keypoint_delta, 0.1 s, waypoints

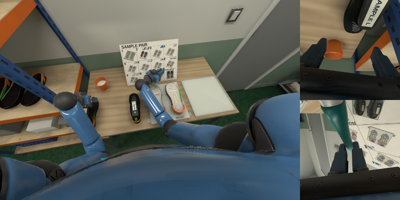R 87 570 575, 65 20 74, -76 11 64, 15. L -382 558 314, -21 85 48, -97 -13 -20, 94. Base. Head -10 60. Camera 702, 0 87 50, 100 0 0

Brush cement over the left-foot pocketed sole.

R499500500488502509510499490 L501500500499501498499502499 B500500500 E495496
